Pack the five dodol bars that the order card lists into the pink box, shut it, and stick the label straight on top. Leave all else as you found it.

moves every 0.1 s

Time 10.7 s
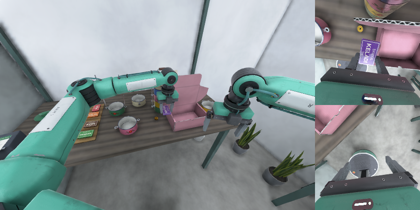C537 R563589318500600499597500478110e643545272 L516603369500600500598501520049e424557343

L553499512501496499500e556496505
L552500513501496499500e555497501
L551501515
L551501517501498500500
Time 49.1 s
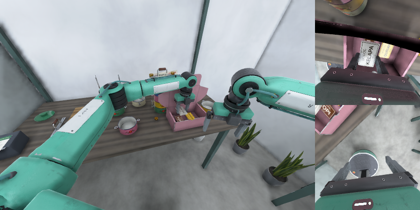C537 R563589318500600499597500478110e643545272 L539613379500600500597500525049e453560344

L499536500e503516500
L498536499
L499529499
L499521499
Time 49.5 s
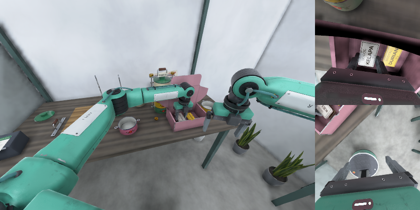C537 R563589318500600499597500478110e643545272 L539627379500600500597500525049e453567344

L499514499501500500513
L499507499
hold
hold
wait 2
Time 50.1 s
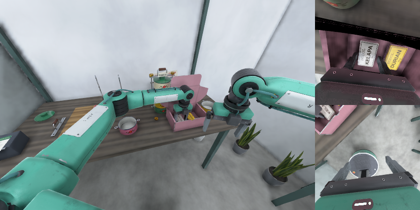C537 R563589318500600499597500478110e643545272 L539630379500600500597500525062e453570343

L499489500
L499477500
L498462499
Re499500501 L496453497499500499506e498476501
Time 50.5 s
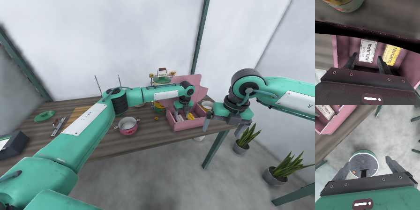C537 R563589318500600499597500478110e643545272 L539622379500600500597500525062e452566344

L487452493
L474459487500500500500
L460475484
L451489483
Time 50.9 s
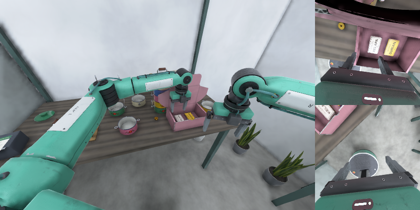C537 R563589318499600499597500478110e642545272 L529605374500600501597500525068e441557345

L447497485e447499497
L445500489
L444500494
L444500498
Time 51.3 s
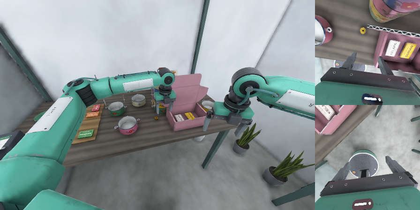C537 R563588318499600499597500478110e643545272 L507603370500600501597499525068e418556342

L444501501499501500500
L444501504e456502485
L445500506e458500483
L446499507e461502482
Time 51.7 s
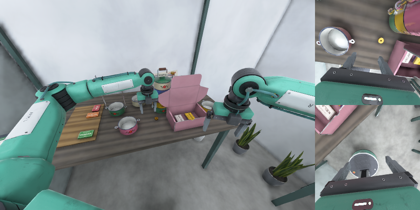C537 R563589318500600499597500478110e643545272 L483605372501600500597499524068e397558335

L446500506500501501500e464503481
L446501507e465501479
L446501507
L446500507
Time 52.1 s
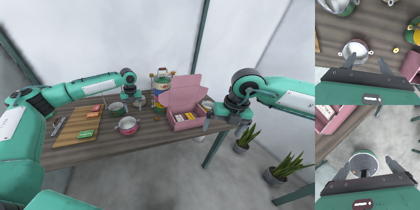C537 R563589318500600499597500478110e643545272 L460605375500600500597500523068e381559325

L446501506500501500500
L446502506
L446502506
L446502505e478498477
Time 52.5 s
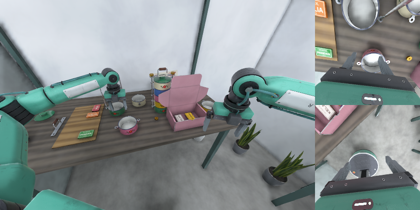C537 R563589318500600499597500478110e643545272 L437606378501600500597499522068e369561315

L446502505500501501500
L446502505
L447503504
L447504505500500500500
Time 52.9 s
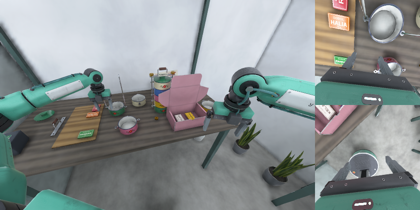C537 R563588318500600499597500478110e643545272 L414607380500600500598500521068e360560304

L447504507
L448503510500501500500
L450501517e499498498
L455500525e506497509
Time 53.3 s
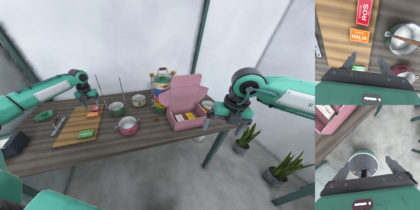C537 R563589319500600499597500478110e643545272 L391609386501600500598499520068e356562299

L465499535e516496523
L474499544500501501500e526499535
L484502549e534501540
L492510546e539503542
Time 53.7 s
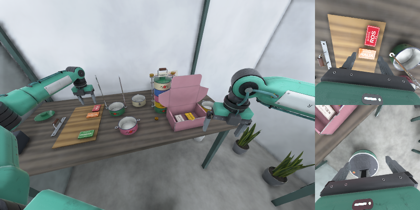C537 R563589318500600499597500478110e643545272 L378611403501600499598499520068e366561311

L498515532
L501516517
L502510507
hold
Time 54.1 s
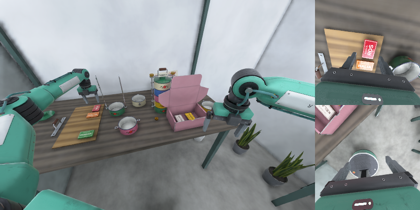C537 R563589318500600499597500478110e643545272 L377617413501600499598499520068e374563319

L502499499501500501500
hold
L501498499
L501500499
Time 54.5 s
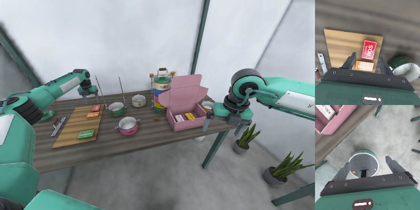C537 R563589318500600499597500478110e643545272 L377617413500600500598500520068e374563319

L502507497
L502516494
L502523492
L503525493
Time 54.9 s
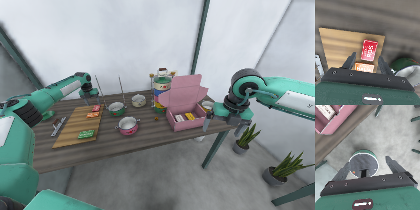C537 R563589318500600499597500478110e643545272 L378624411500600500598500520068e372566318

L502523495
L501517497
L501508498
L501502499
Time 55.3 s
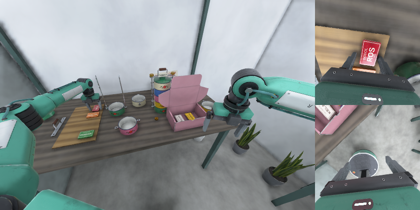C537 R563589318500600499597500478110e643545272 L378632410500600500598500520068e372569317

hold
L501498499500500500477
hold
hold
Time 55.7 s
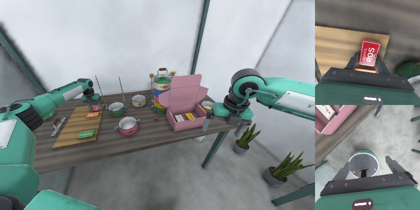C537 R563589318500600499597500478110e643545272 L378632410500600500598500520049e372569317

L500499499
hold
hold
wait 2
L501489498
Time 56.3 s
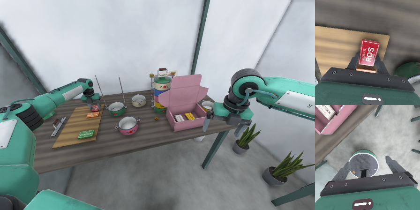C537 R563589318500600499597500478110e643545272 L378632410500600500598500520049e372569317

L501478496e498491499
L501468486e489486491
L502465474
L506472461
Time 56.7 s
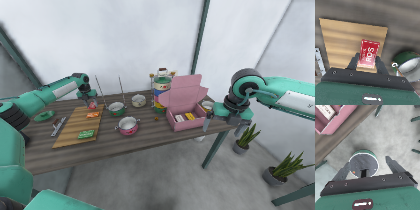C537 R563589318500600499597500478110e643545272 L379619403500600500598500520049e366564312

L513484452
L524490453
L534491459
L543490469499499499500
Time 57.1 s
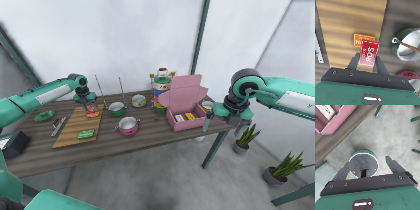C537 R563589318500600499597500478110e643545272 L390615385499600500598501520049e356564299

L548489477e500497502
L552489483e506496510
L554489487e510498516
L554489489500499500500e515498520
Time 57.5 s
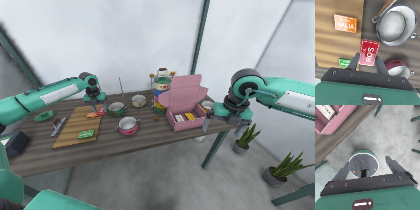C537 R563589318500600499597500478110e643545272 L411611378500600500598500521049e358562301

L554490490e516498522
L553491490e518498523
L553492490e520498524
L554493490500499500500e522499525
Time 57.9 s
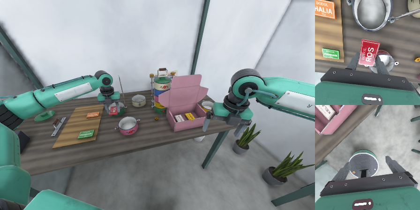C537 R563589318500600499597500478110e643545272 L434608375500600500598500522049e365561310

L554494490e525497526
L554495489
L553495489
L553497489500499499500
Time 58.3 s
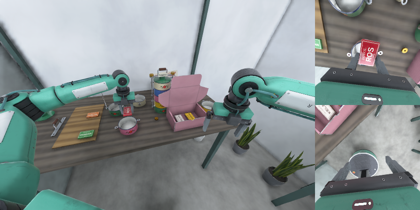C537 R563589318500600499597500478110e643545272 L457606370499600500597501523049e376560321

L553497490
L553497491e537498525
L553497492e540494524
L553496494501499500500
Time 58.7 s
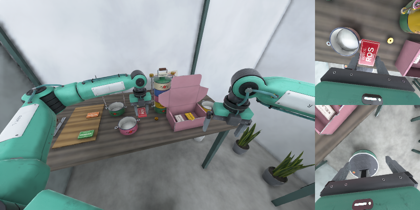C537 R563589318500600499597500478110e643545272 L480605367500600500597500524049e391558332

L554496496
L554496499
L554497501
L553497504
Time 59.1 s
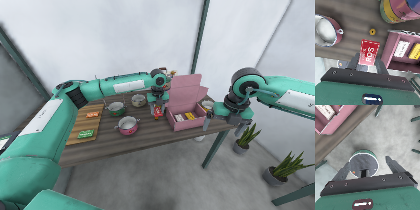C537 R563589318500600499597500478110e643545272 L503604367500600500597500524049e411558340

L553498506501499499500e553496512
L552499510
L550501513
L549504516500500500500
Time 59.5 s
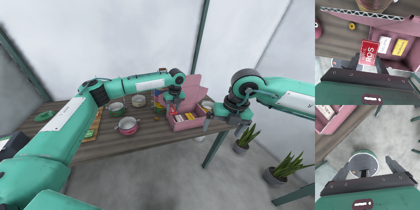C537 R563589318500600499597500478110e643545272 L525605372500600500597500525049e433557344

L546505518
L535505515
L522504511
L509502506
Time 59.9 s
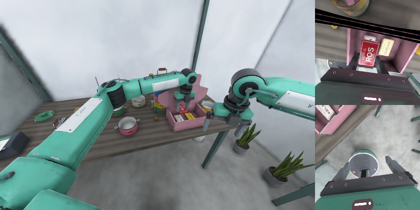C537 R563589318500600499597500478110e642545272 L539607378500600499597500525049e451559344

hold
L499499500
hold
L499499499
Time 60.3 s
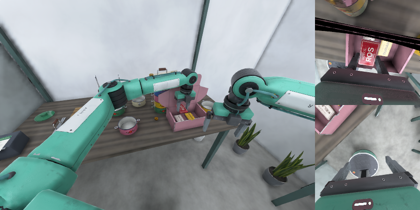C537 R563589318500600499597500478110e643545272 L539607378500600500597500525049e453559344

L499500499
L499506499
L500515499e503507500
L500526500e502512500
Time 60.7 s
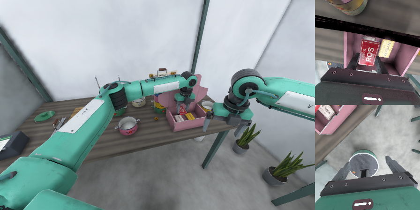C537 R563590318500600499597500478110e643545272 L539612378500600500597500525049e453561344

L499533500e502515500
L498533499
L499525499
L499518499
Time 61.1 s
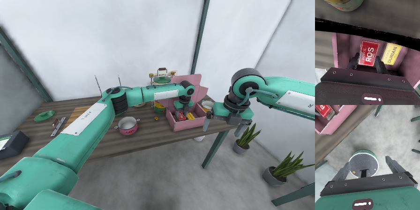C537 R563589318500600499597500478110e643545272 L539625378500600500597500525049e453566344

L499512499501500500513
L499506499
L499502499
hold
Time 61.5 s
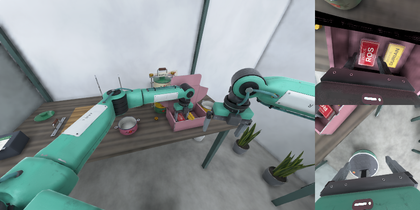C537 R563589318500600499597500478110e643545272 L539627378500600500597500525062e453568344

hold
hold
R501497502500503500460 L499489499
R503494505500507500460 L499477499
R505490508500512500460 L499463499
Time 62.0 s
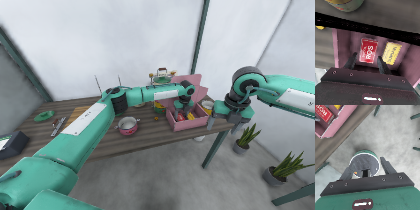C537 R564588320499600499596500471068e643545271 L539621378500600500597500525062e452566344

R507487511500516500461 L497453497
R508485513501518500500 L490450492500502500500e489474500
R509485514501518499500 L481453486499505500500e481475501
R509485514500518499500 L476463482499510500500
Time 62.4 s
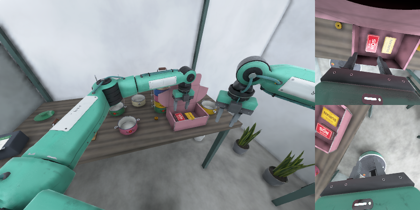C537 R568582326500600500585500447040e642542271 L534601374500600500598500520062e447556344

R508485514500518500500 L475472481500516500478
R508487514500518500500 L476480481500518500500
R509486514501518500500 L476479482499519500500
R509486513501518499500 L476480483499519500500
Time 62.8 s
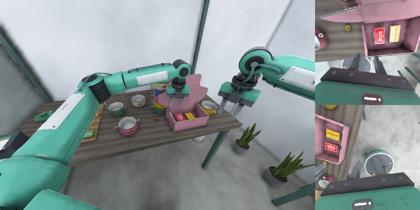C537 R572576332499600500567500426040e641539272 L524592367500600500600500493040e436552344

R509486513500517499500e496491502 L476479484499519500500
R506489510500513500500 L477477485500518500500
R504492507501509500500 L477476486500518501500
R502496503501505500500 L477475486500519501500e480485495
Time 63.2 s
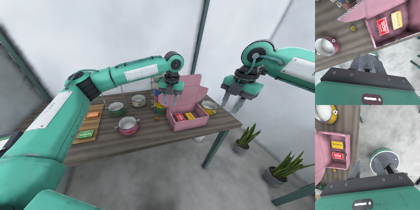C537 R575572336500600500553500415040e640536272 L515583361500600501594500466040e426549343

R500498500 L477476486499519500500e479478493
L477477485499518500500e478480492
L478479486500517500500e480482492
L483483489500514500500e484481492
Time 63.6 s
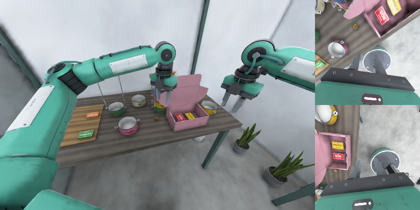C537 R575572336500600500553500415040e640537272 L505574355500600501582500443040e417540339

L488488492499509500500e490486494
L494494495499504500500
hold
hold
L499499499
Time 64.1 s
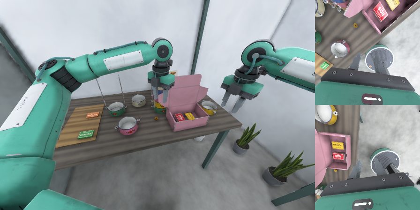C537 R575573337500600500553500415040e640536272 L503572354500600500579499438040e413536337

hold
hold
hold
R499498498
hold
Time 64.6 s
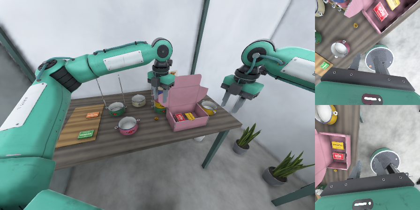C537 R575572336500600500553500415040e640536272 L503572354500600500579499438040e413536337

hold
hold
B500498502
B500490508
B500479517
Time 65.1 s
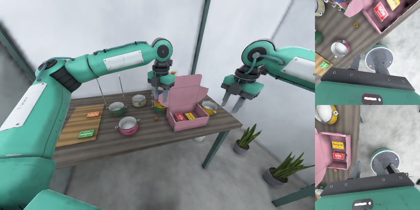C537 R575572336500600500553500415040e641536272 L503572354501600500579499438040e414536337

R502500499500500500500 B499468526
B499458533
B500450540
B501443546
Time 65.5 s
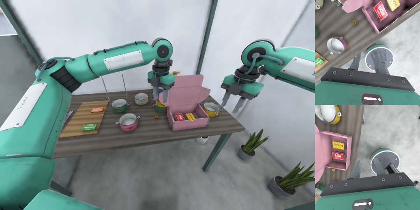C537 R575572336500600500553500415040e641536272 L503572354501600500579499438040e414536338

B501438551
B500434554
B500432555
B501432555
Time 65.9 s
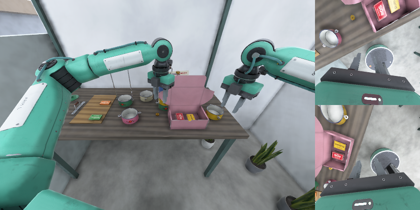C537 R575572336500600500553500415040e640536272 L503572354500600500579499438040e413536338

B501434554
B501438550
B500444545
B500452540
